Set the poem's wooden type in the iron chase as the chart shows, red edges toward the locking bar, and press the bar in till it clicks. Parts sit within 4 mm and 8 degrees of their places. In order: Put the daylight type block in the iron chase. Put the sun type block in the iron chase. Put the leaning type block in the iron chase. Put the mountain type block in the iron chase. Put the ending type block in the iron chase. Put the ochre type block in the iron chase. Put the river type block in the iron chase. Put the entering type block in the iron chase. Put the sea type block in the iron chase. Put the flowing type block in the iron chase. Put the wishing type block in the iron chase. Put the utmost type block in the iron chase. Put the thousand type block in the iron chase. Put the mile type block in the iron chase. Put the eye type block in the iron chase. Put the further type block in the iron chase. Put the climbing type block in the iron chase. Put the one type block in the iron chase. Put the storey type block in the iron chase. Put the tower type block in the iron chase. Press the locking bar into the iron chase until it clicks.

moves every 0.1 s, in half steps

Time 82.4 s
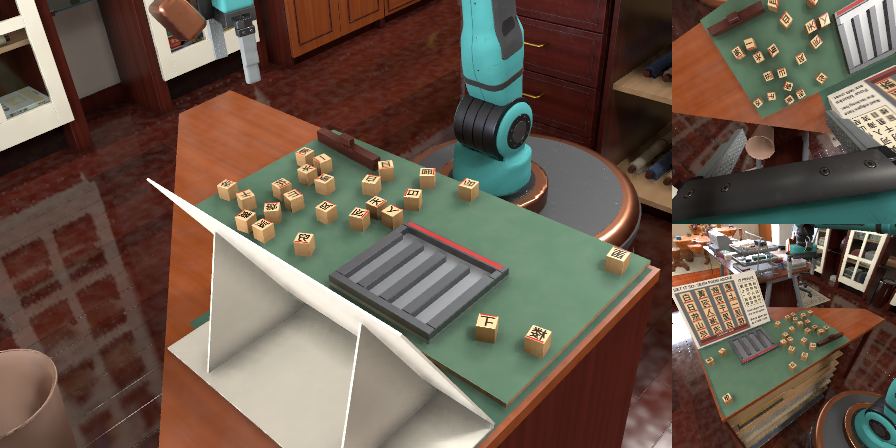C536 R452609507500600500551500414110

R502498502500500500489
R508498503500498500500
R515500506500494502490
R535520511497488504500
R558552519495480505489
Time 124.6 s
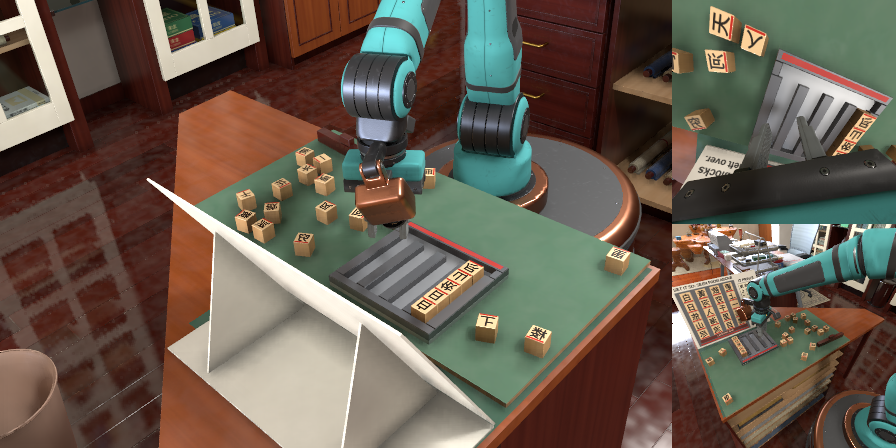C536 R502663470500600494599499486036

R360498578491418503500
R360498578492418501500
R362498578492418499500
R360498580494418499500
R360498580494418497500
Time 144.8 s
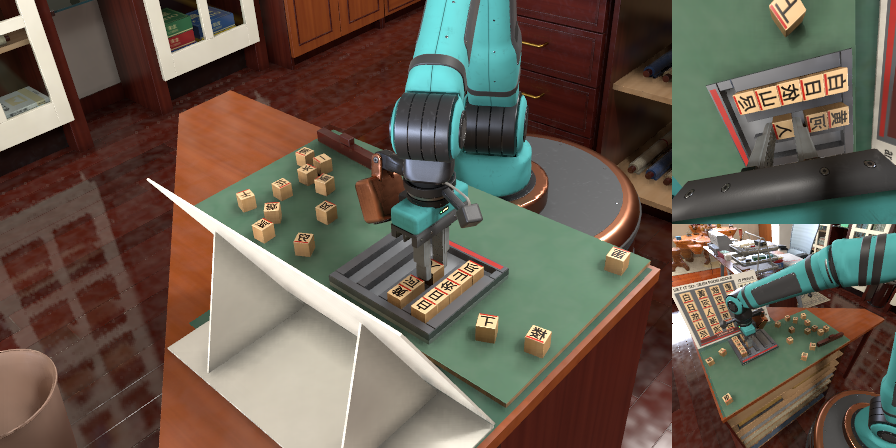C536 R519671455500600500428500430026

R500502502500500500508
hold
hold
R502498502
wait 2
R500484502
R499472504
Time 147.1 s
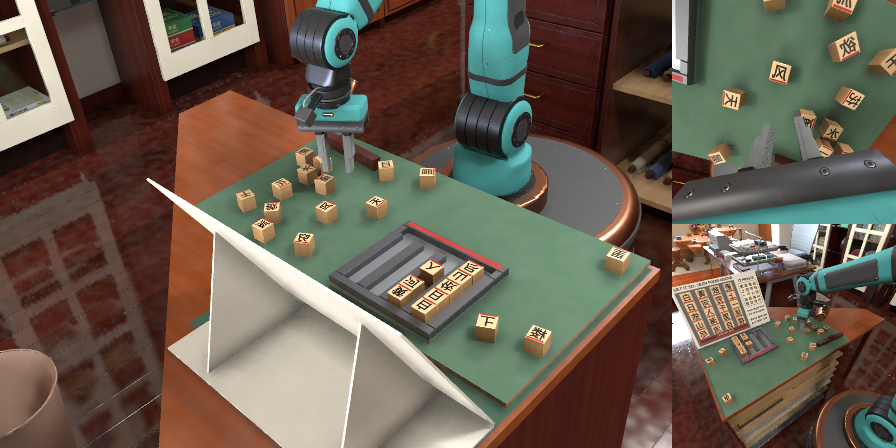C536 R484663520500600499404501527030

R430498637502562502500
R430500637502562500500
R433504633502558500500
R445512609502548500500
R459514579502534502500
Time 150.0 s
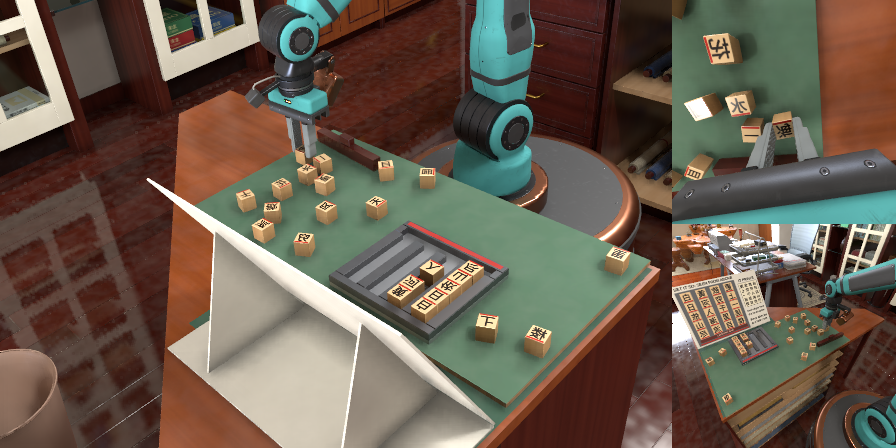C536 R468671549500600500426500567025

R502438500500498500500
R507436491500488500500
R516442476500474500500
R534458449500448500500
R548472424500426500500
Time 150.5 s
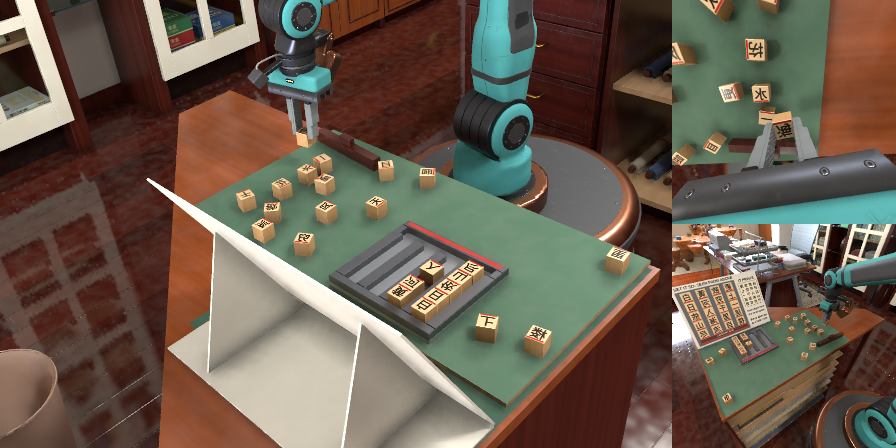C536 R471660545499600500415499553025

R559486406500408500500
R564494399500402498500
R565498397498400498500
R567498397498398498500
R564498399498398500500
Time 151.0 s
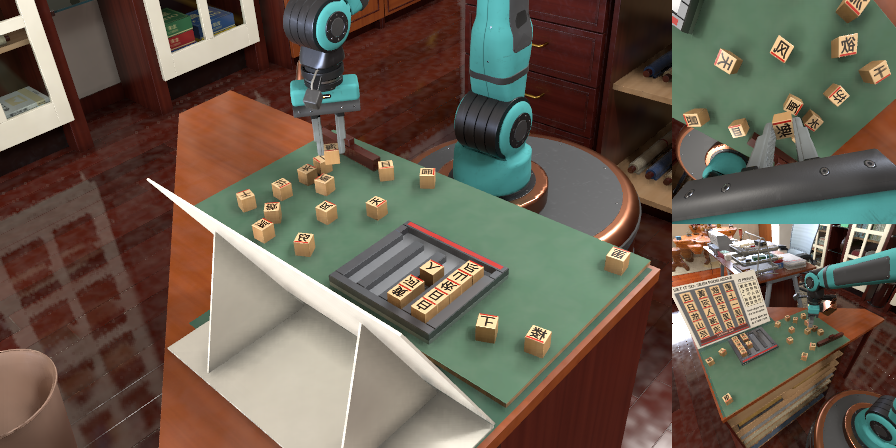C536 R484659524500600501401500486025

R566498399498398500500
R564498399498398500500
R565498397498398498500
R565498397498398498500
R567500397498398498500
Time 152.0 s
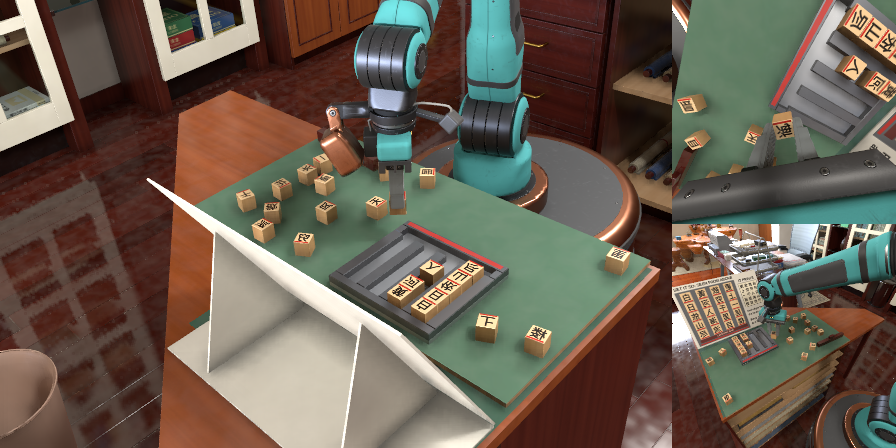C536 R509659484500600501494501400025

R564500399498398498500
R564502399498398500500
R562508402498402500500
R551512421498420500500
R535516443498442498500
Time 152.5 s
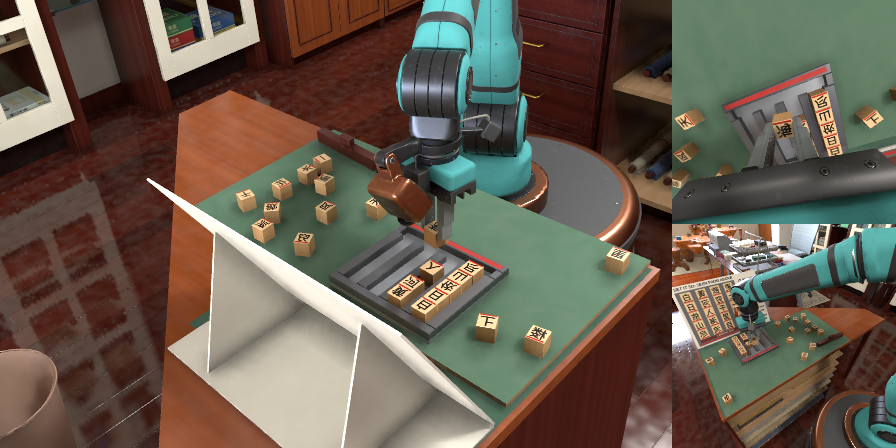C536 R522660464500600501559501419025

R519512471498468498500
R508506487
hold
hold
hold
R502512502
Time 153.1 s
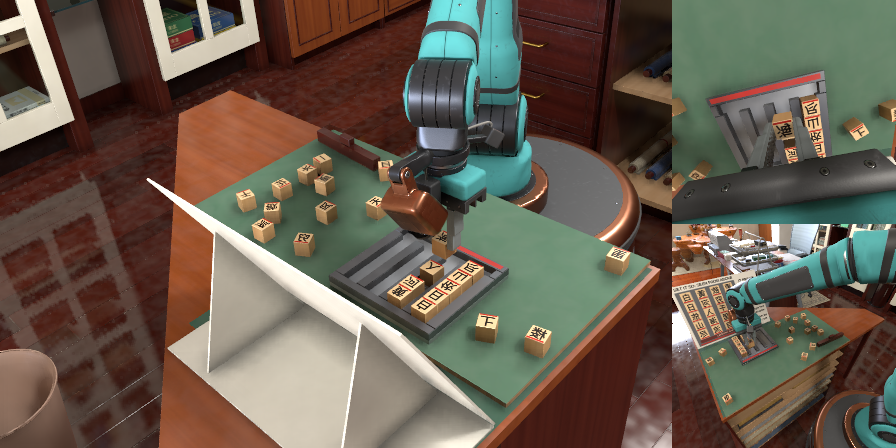C536 R524662460501600500570500429025

R502526502
R502538502
R500538502
R498532500
R496524497
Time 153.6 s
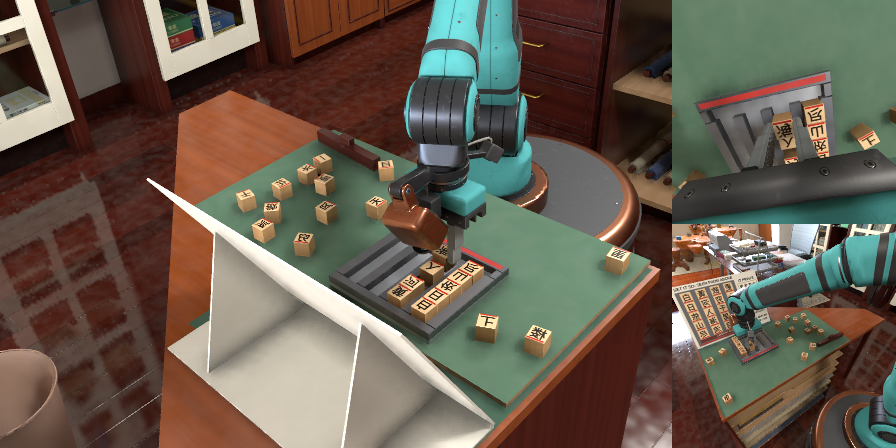C536 R524669460501600500570500429025

R491514493
R488508488
R484502485
R484500487
R487498490
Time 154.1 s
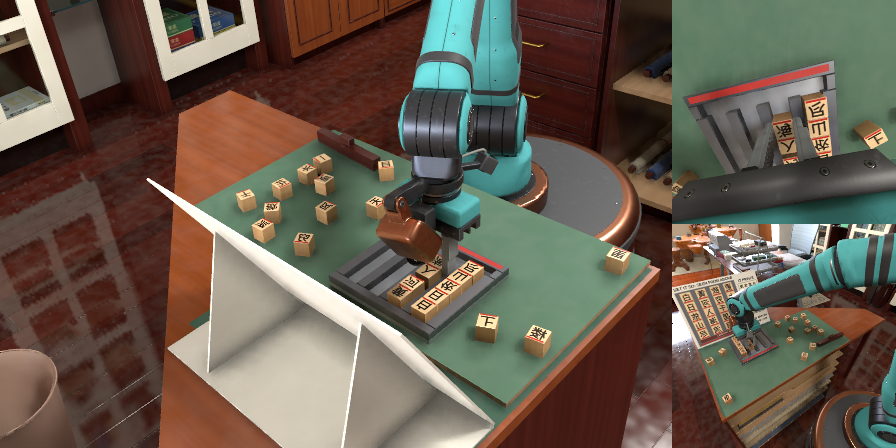C536 R522671457501600500570500429025

R493498495500500500514
R496498497500498502511
hold
hold
hold
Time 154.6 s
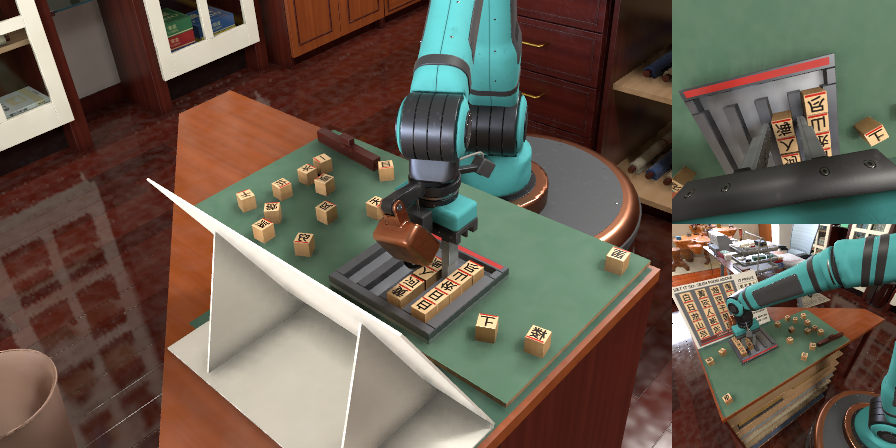C536 R521672456500600500571500429036

hold
R500484502
R499472504
R488458510
R474454522
R445462544
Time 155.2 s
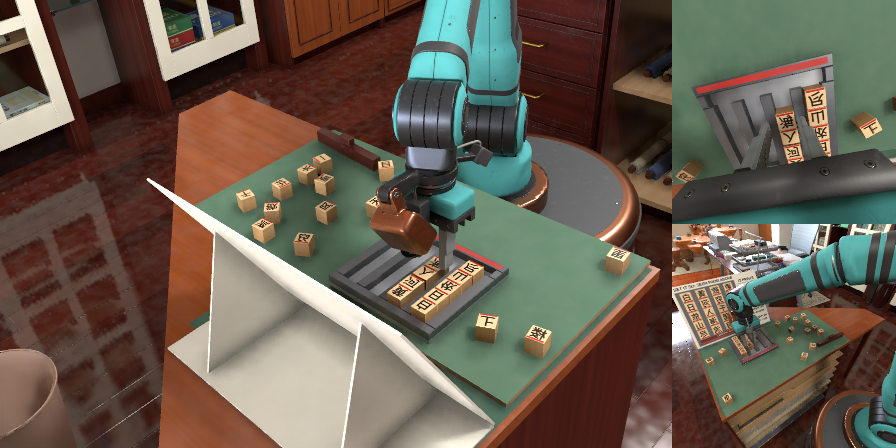C536 R519667457500600500571500429036

R420474562
R401486576500498500500
R393492579
R387496578
R383496575500498500500
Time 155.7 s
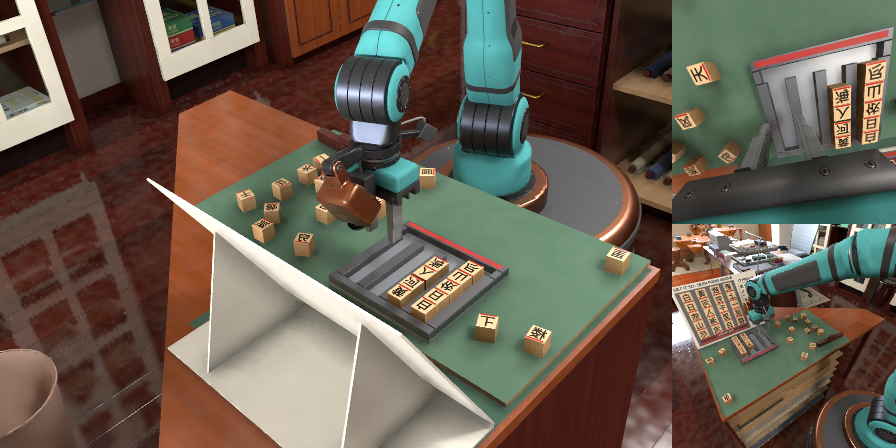C536 R500664471500600500571500430036

R379496572
R378498568500496500500
R373498565
R369498563
R365500560502498502500
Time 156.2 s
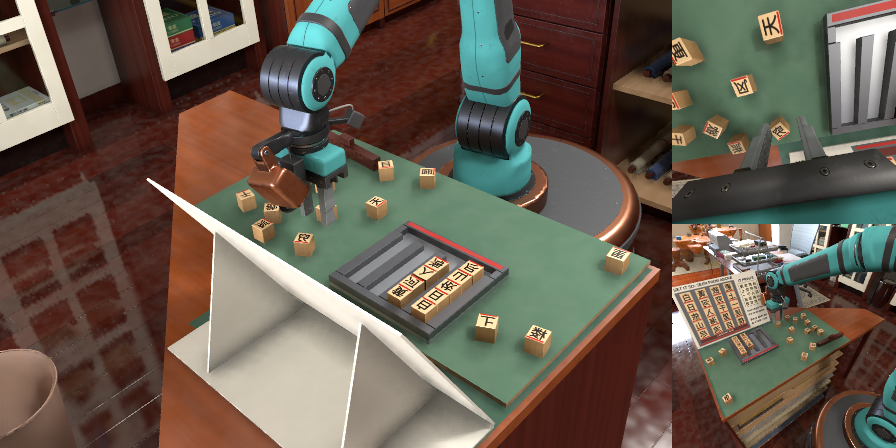C536 R478664483501600499572499431036

R370504555
R392512544502498502500
R422514532
R457510518
hold
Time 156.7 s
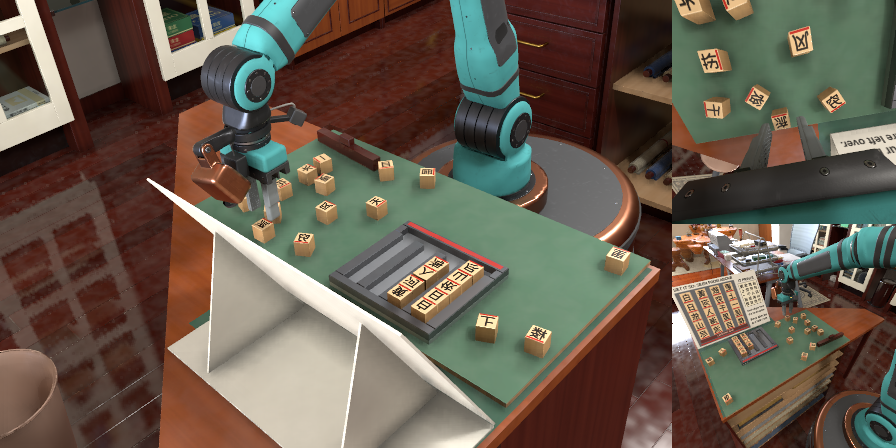C536 R454666492501600500573499432036

hold
hold
R500514502
R498528502
R498538502
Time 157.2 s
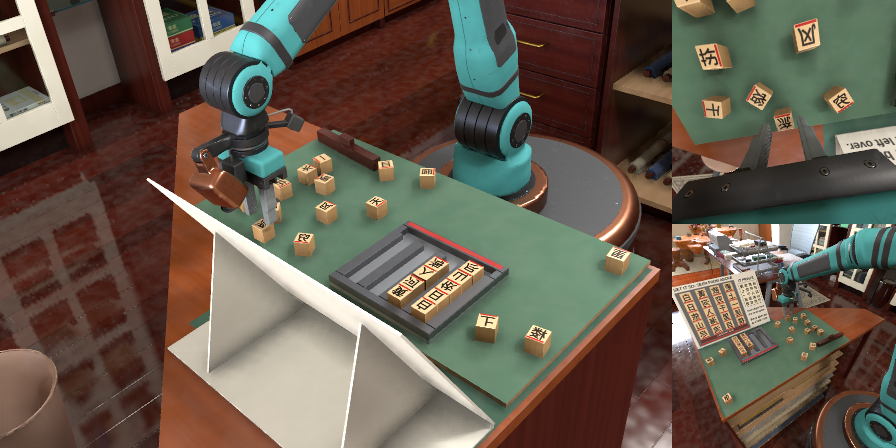C536 R454669493500600500573500432036

R498536502
R500524502
R502514502
R502506500
hold
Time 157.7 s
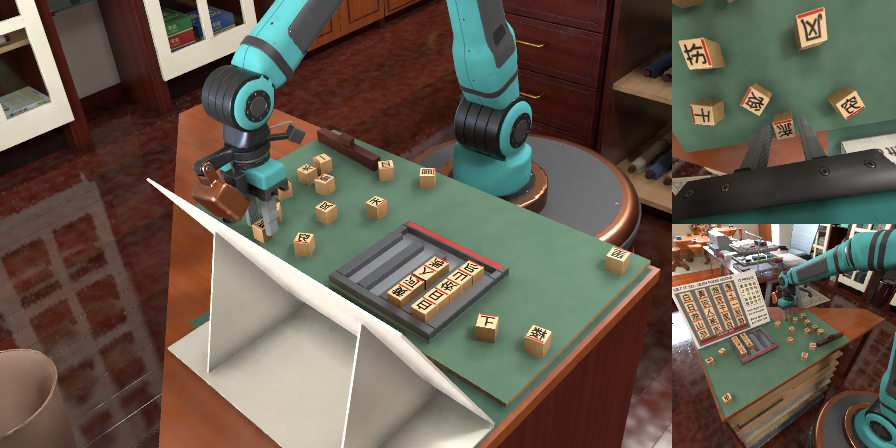C536 R453673493500600500573500432036

hold
R500498502500498500464
hold
hold
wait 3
R502484502
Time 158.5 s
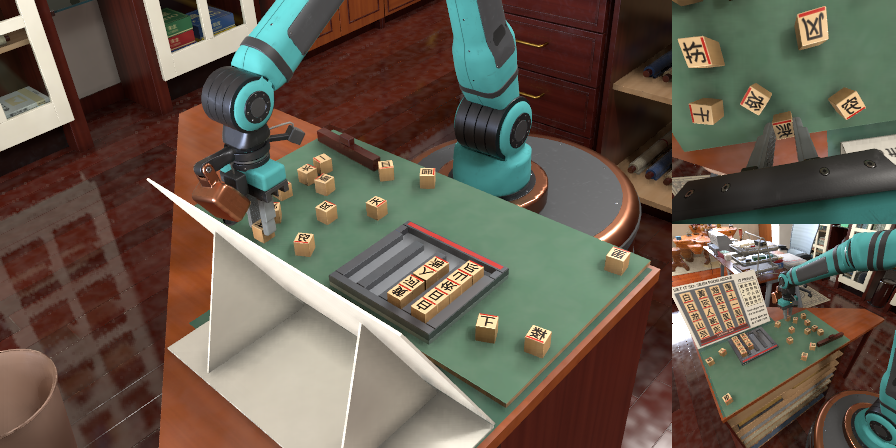C536 R453674492500600500574500432025

R502472502
R502450502
R504438501
R515434494
R532440487
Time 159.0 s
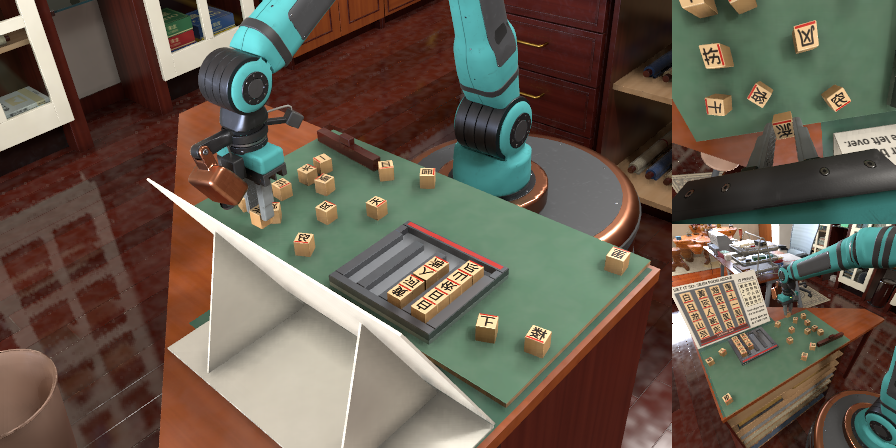C536 R454665492500600500574500432025

R567456472500502500500
R599472459
R623484450500504500500
R632492446
R634496446
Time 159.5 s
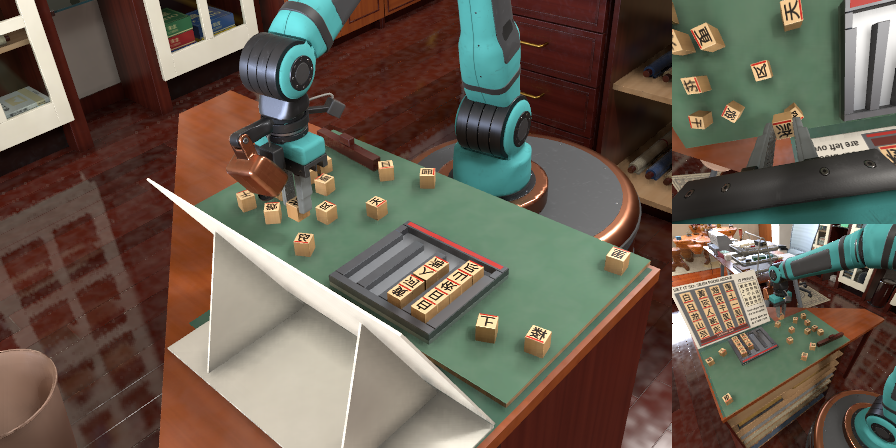C536 R470659485500600501573501431025

R632498444498502498500
R634498446
R634498446498504498500
R634498446
R634498444
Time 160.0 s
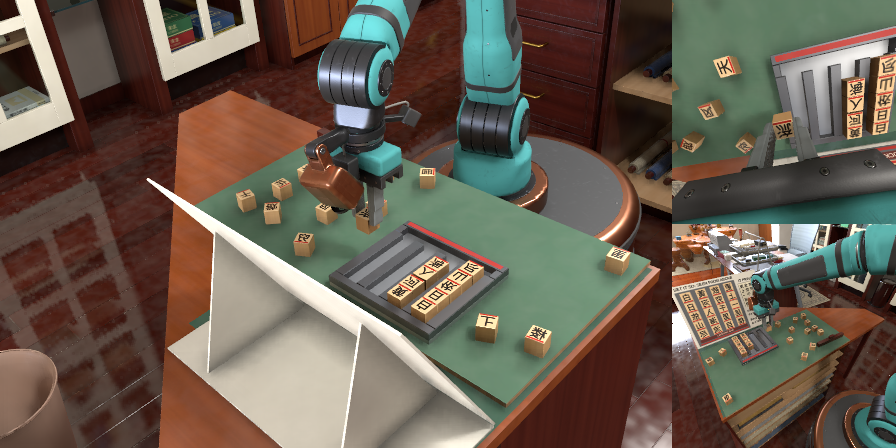C536 R500659473500600501571501430025

R634502444
R630506447498502500500
R606512458
R578516470
R543514482500502498500
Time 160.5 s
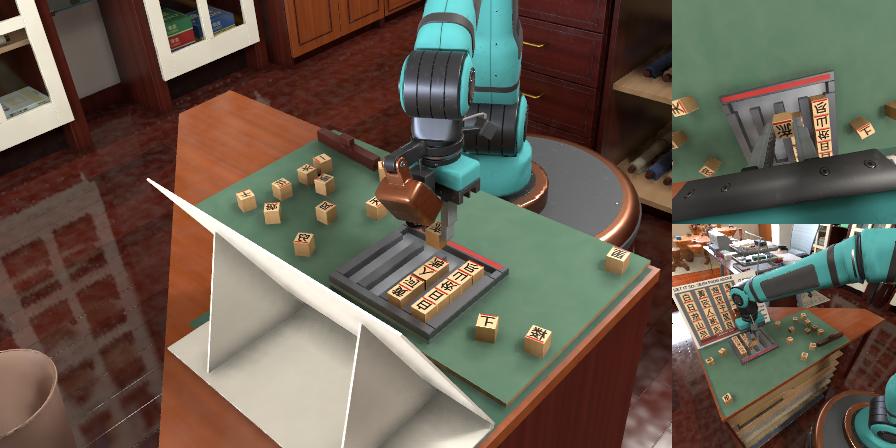C536 R524661463499600500571501429025

hold
hold
hold
hold
hold
R499510504
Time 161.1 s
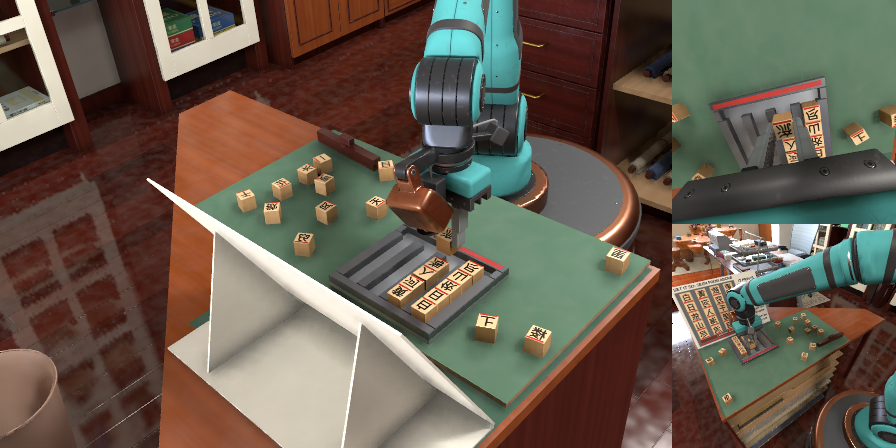C536 R526662461500600501570500429025

R501526504
R500538502
R498540500
R496534497
R496526497
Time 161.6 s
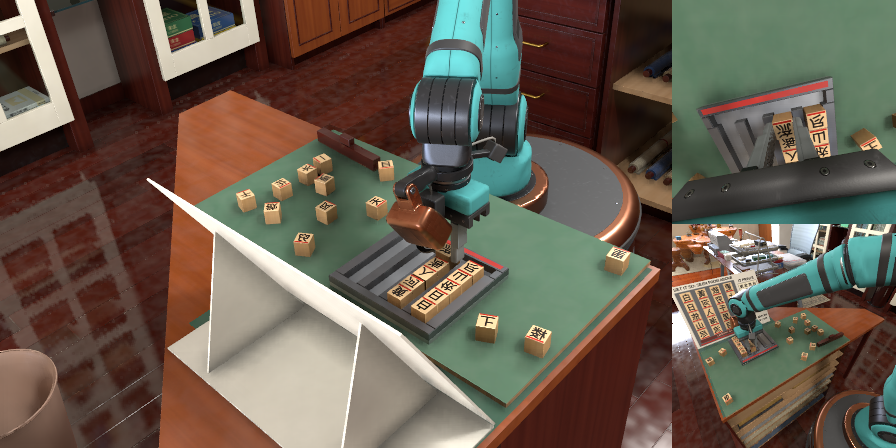C536 R526670461500600501570500429025

R498516500
R498508500498500500514
R500502502498500500511
hold
hold
hold
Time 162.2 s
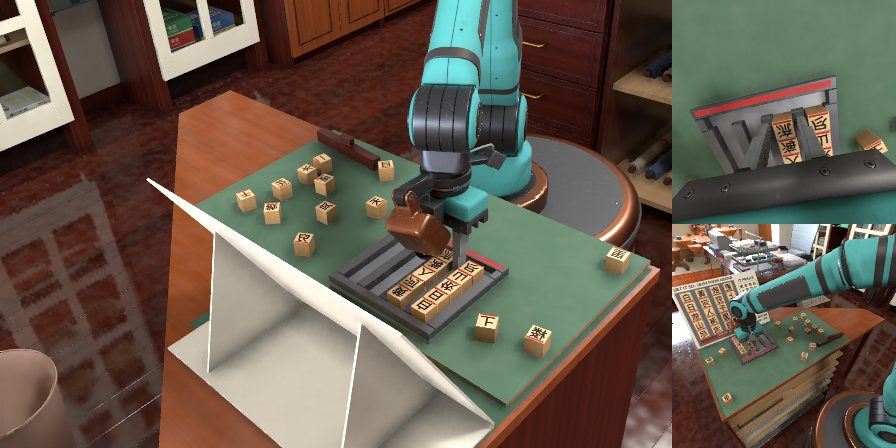C536 R525672461500600500570500429036

hold
R500484502
R497472504
R486458510500496502500
R470454522498490502500
R437460543497478504500
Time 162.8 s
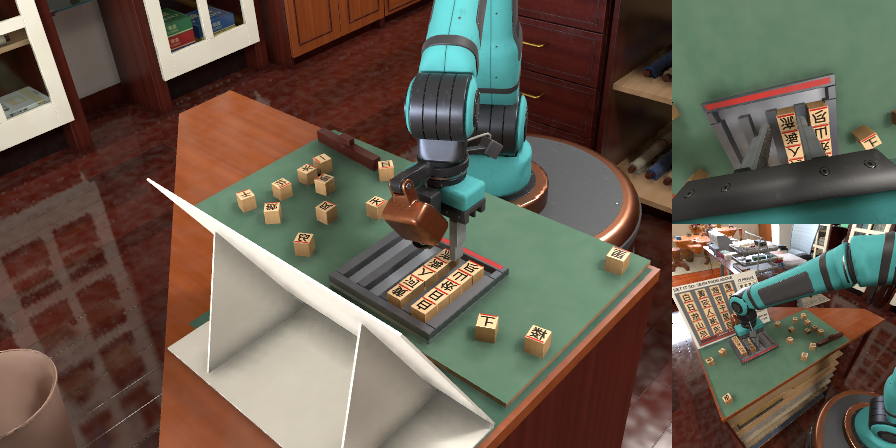C536 R523667462500600500571500430036

R407472563495468505500
R385484577493462505500
R378492582493458505500
R376496584493458505500
R376496584493458507500
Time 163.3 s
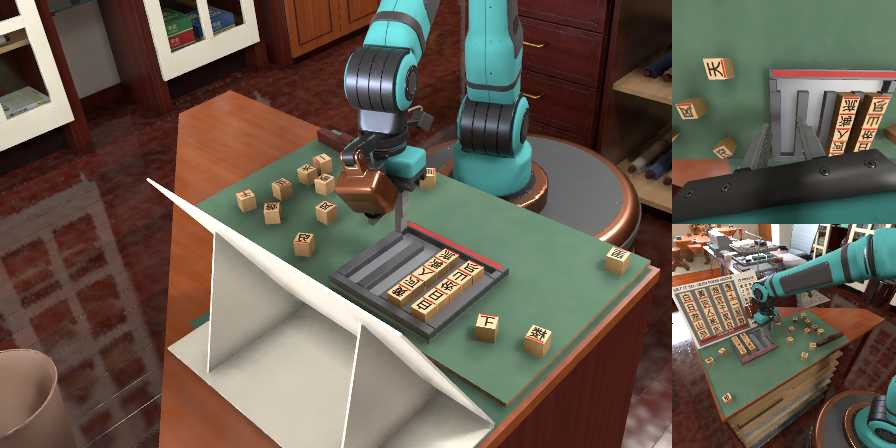C536 R502663476498600495587499450036

R374498584491458507500
R374498584491458505500
R374498584491458505500
R374498584491458503500
R374502584491458503500
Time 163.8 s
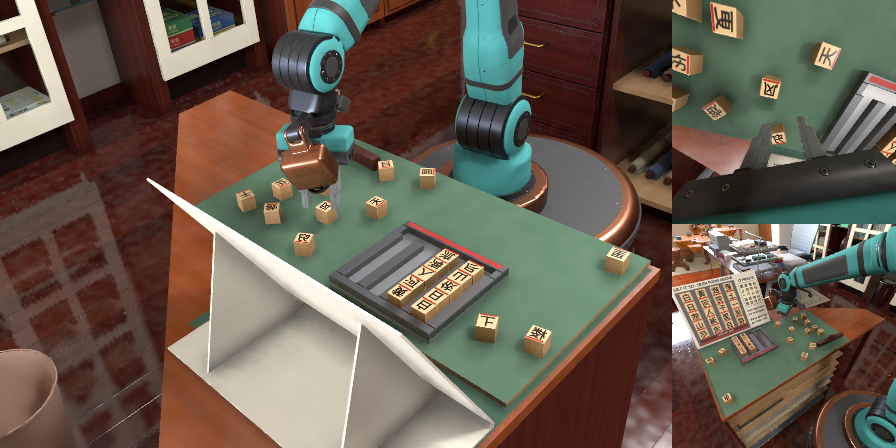C536 R476663492498599488598499478036

R378506582491460503500
R400512568493468503500
R430512548495476503500
R462510526
hold
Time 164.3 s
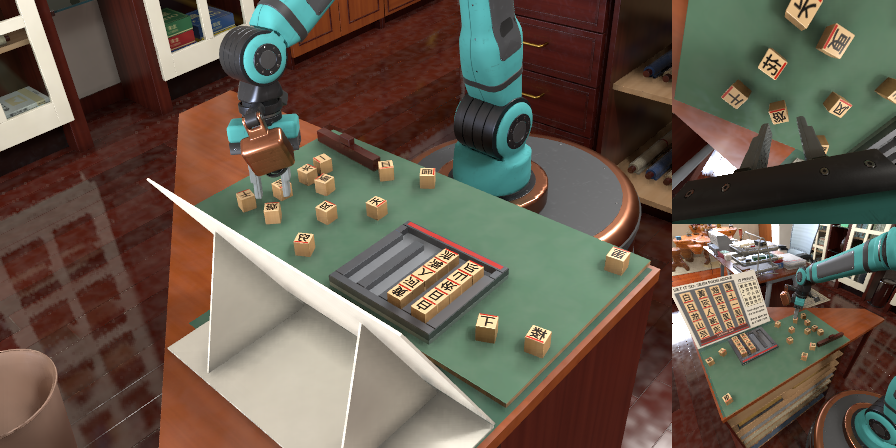C536 R457666505500598483600500500036

hold
hold
R502498502500500500500
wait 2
R500512500
R500526500
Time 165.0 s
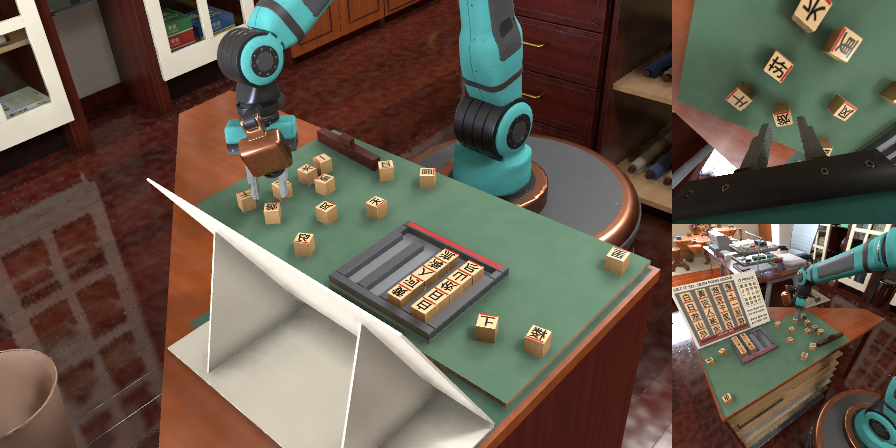C536 R456667505500599483600500500036

R500536500
R500534500
R500524502
R500514502
hold
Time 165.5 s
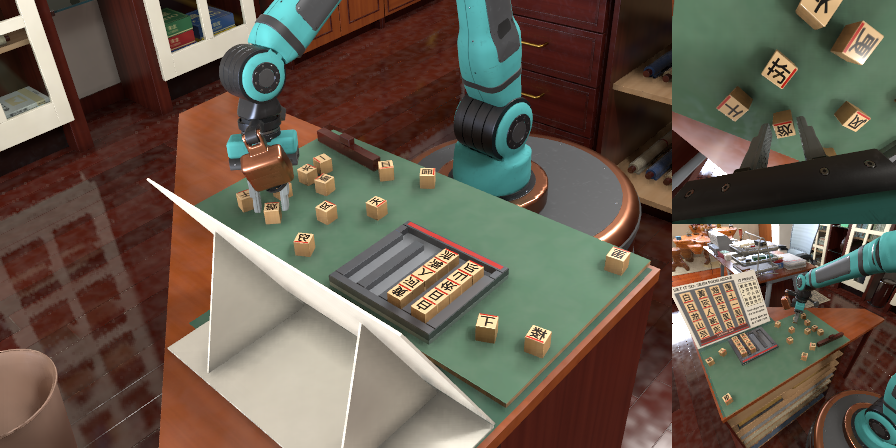C536 R456673505500599483600500500036

R502500500
hold
R502498500500500500464
hold
hold
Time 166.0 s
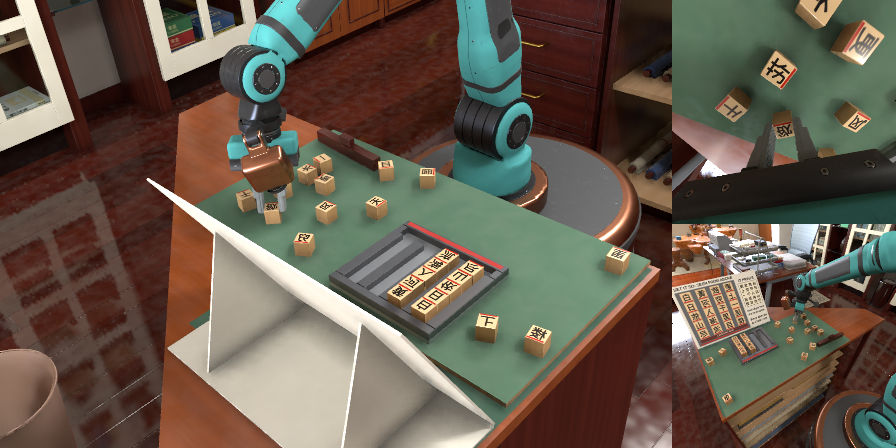C536 R456673505500599483600500500025

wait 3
R500486502
R500472502
R500450502
R504438501
R512434490500504500500
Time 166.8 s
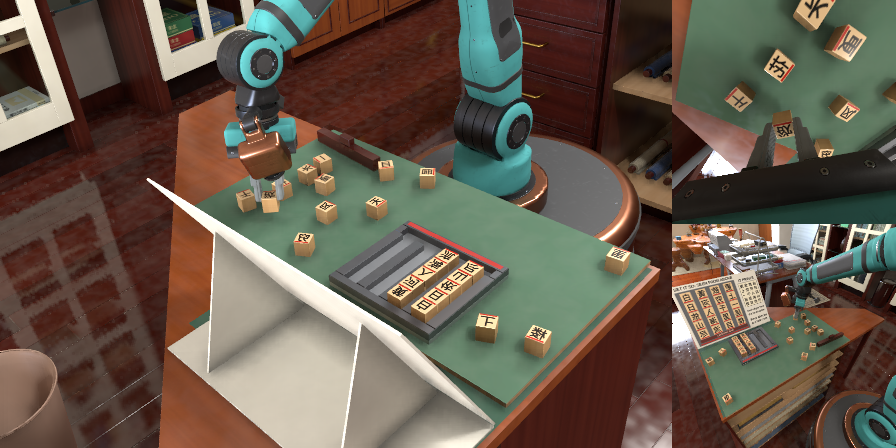C536 R456667505500599483600500500025

R524442473500512500500
R548458441500526500500
R570472414500536500500
R587484394500544500500
R592492387498548500500
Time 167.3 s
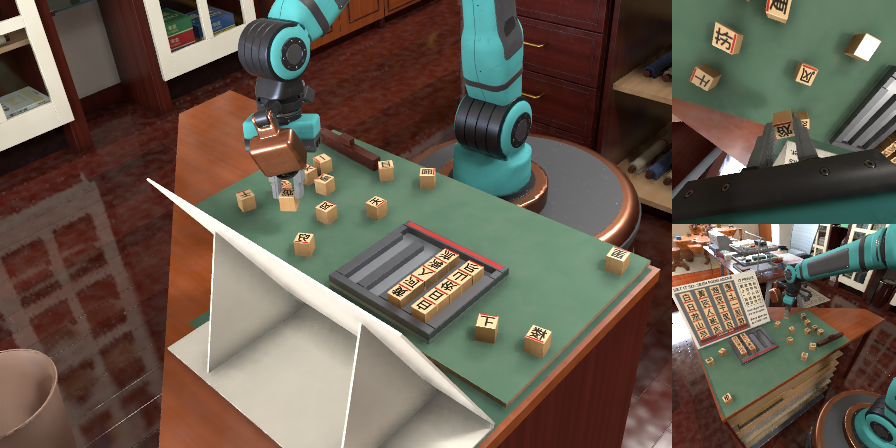C536 R468659490496599484598500479025

R595496385498550500500
R595498385498550500500
R595498383498550500500
R595498385498548500500
R595502385498548500500
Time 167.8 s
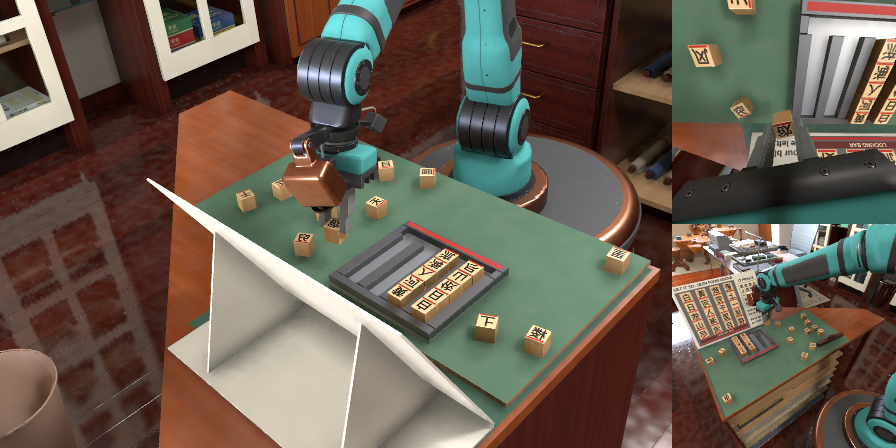C536 R487659467491599486585501447025

R592506391498546500500
R575512410498540500500
R552516437498528500500
R530512466498516500500
hold
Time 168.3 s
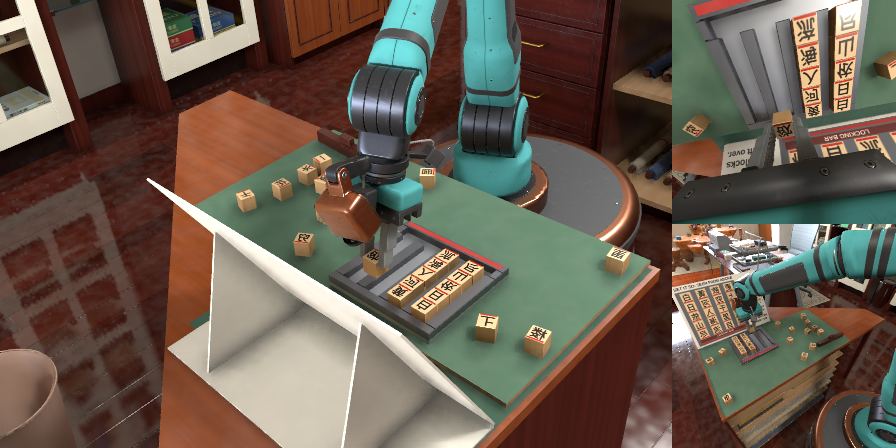C536 R499662451487598488570500429025

hold
hold
hold
R500512502
R500526502
R498538500
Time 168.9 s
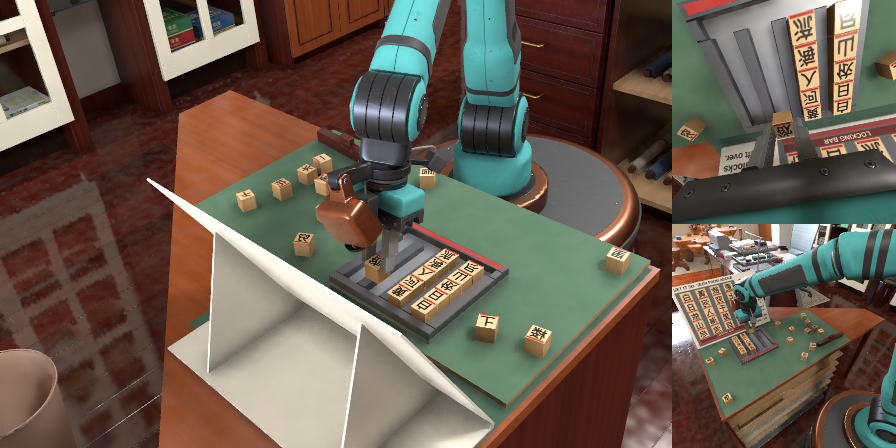C536 R500665451488598488570500429025

R498538500
R498532500
R498526500
R498516500
R500508502500500500514
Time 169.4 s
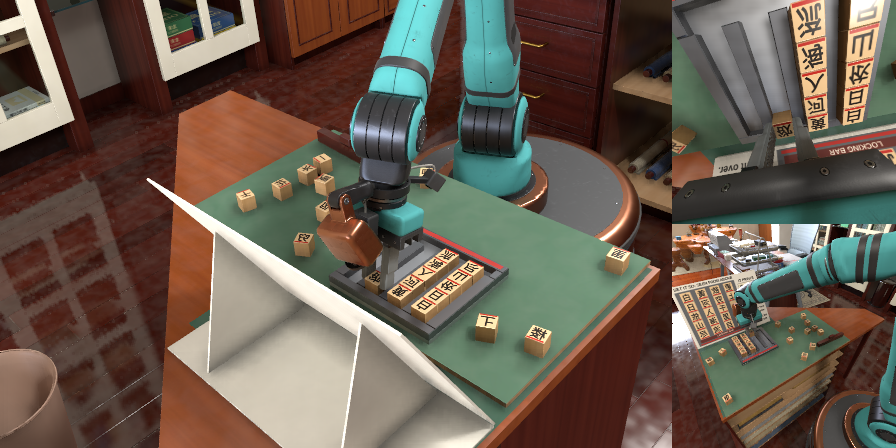C536 R499671450488599488570500429026

R500502502500500500511
hold
hold
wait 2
R500484502
R499470504
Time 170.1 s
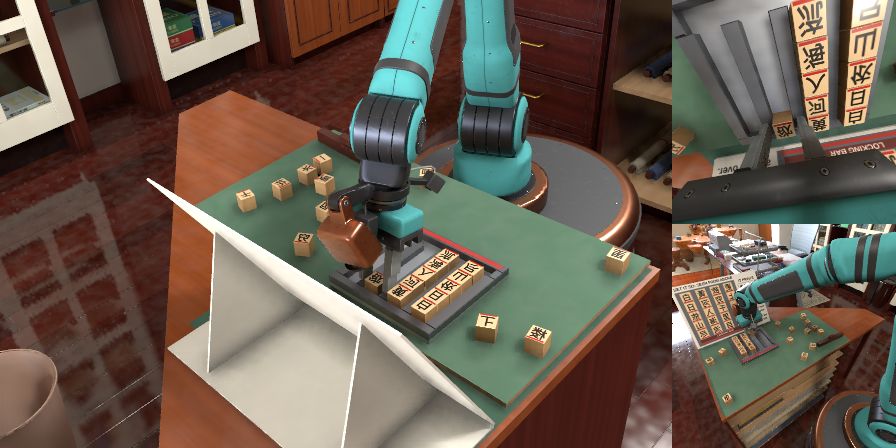C536 R499671450488599488570500429036

R490458513500496500500
R478454527500488500500
R453464553500476500500
R431474578500464500500
R416486596500456500500
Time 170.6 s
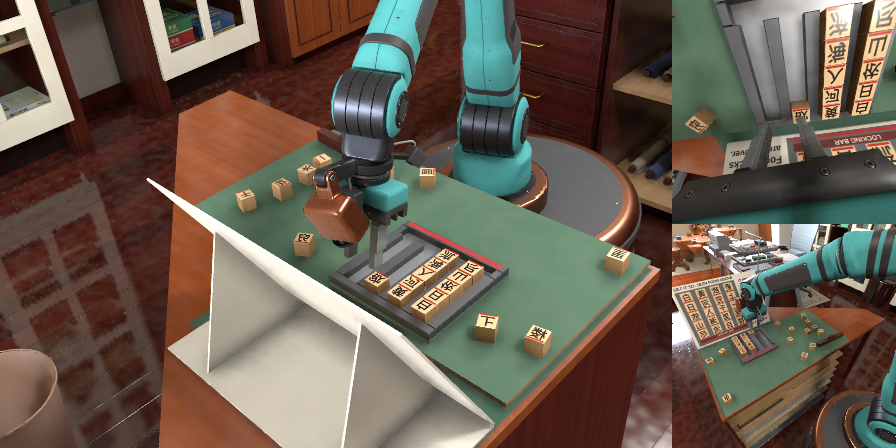C536 R493664457489599487577500437036

R409494601500452500500
R409500603500452500500
R411504602500452500500
R428510584500462500500
R448512561500472502500
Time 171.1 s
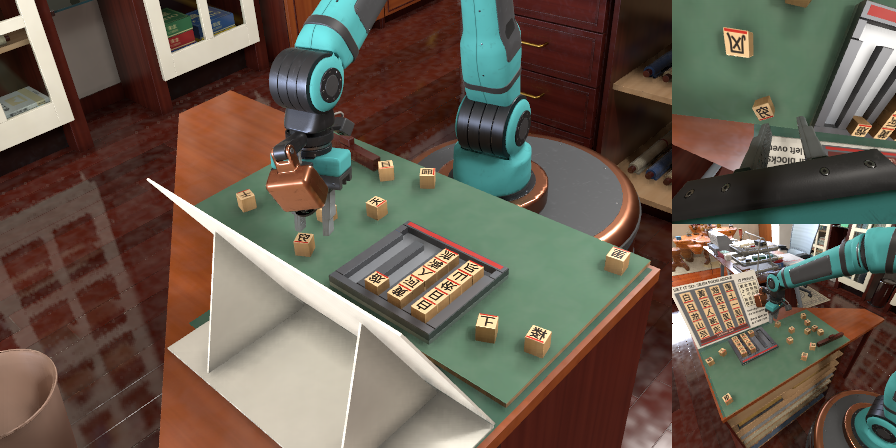C536 R475664477495599484594499466036

R472510534
hold
hold
hold
hold
R500512500
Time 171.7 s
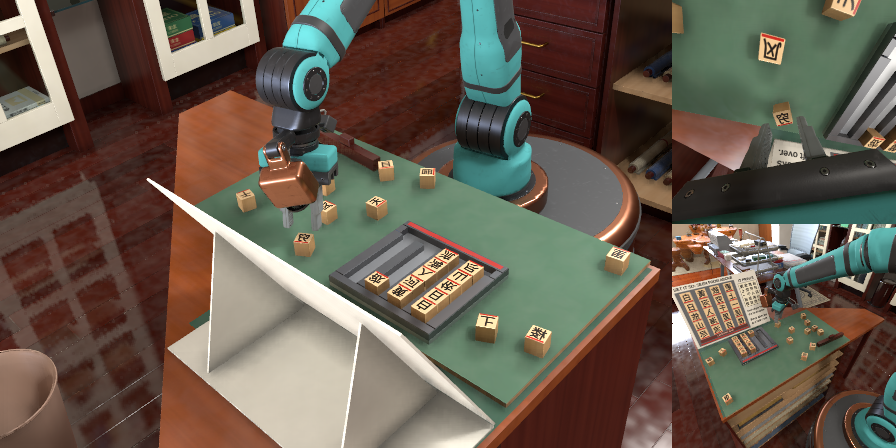C536 R471666481495598483596500471036

R500526500
R500536502
R500534502500498500500
R500524502
R500514502
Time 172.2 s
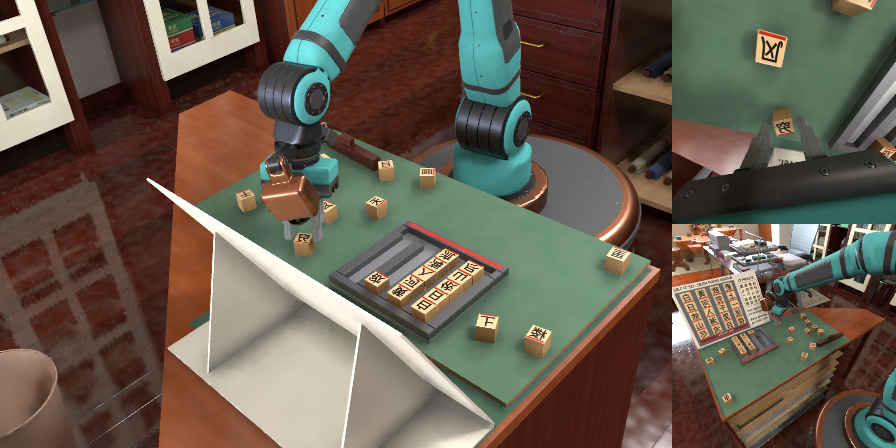C536 R471672481495599484596500472036

hold
hold
hold
R500498502500500500464
hold
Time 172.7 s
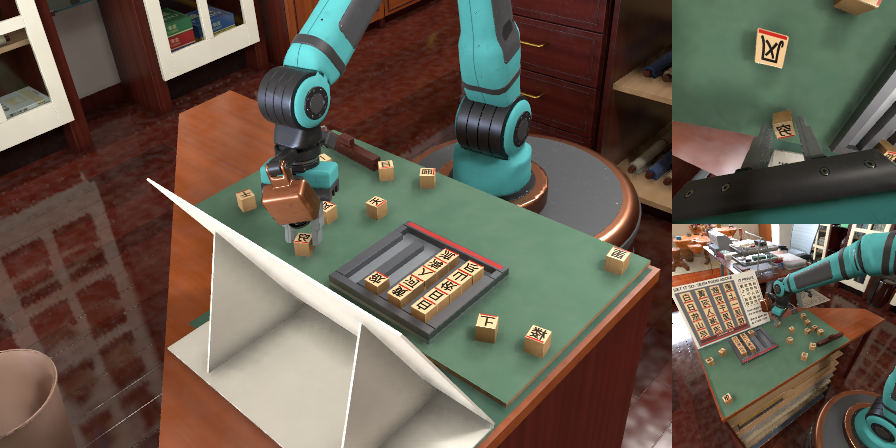C536 R471673481495599484596500472025

hold
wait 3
R502486502
R502472502
R502450502
R502436500
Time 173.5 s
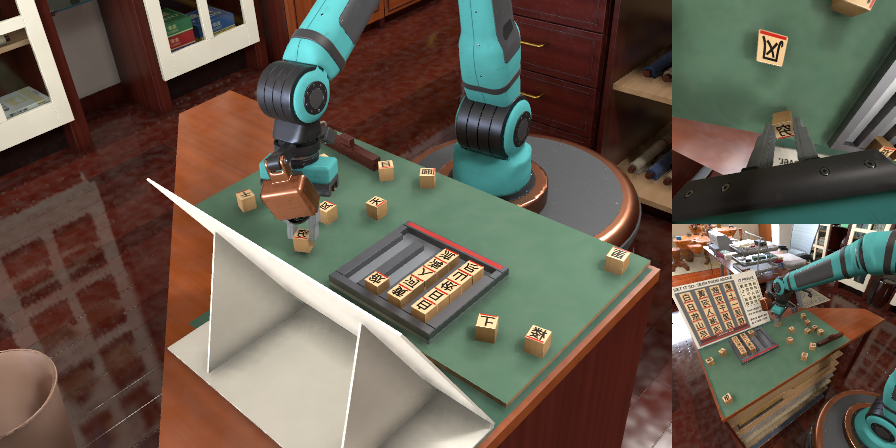C536 R471670481495599484596500472025

R506434499500490500500
R511440492500474500500
R523458483500446500500
R534472475500422498500
R543484468500404498500
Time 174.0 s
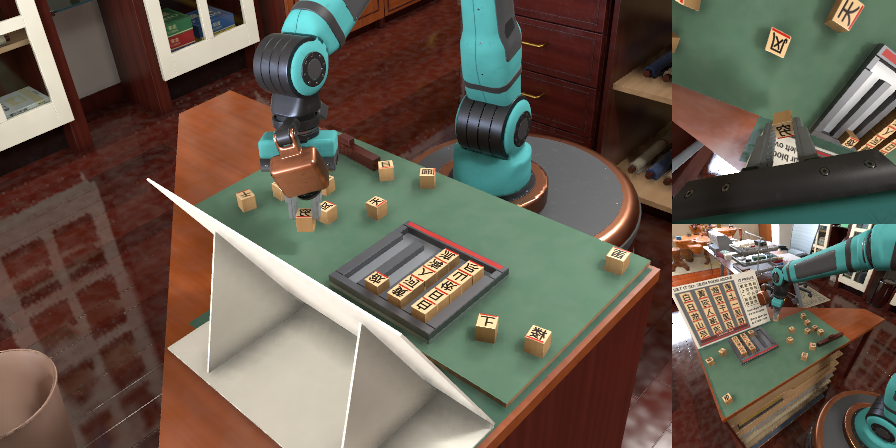C536 R474660478499599483600501496025

R548492467500396498500
R548496465500394498500
R548498467498394500500
R548498467500394498500
R548496467500394500500
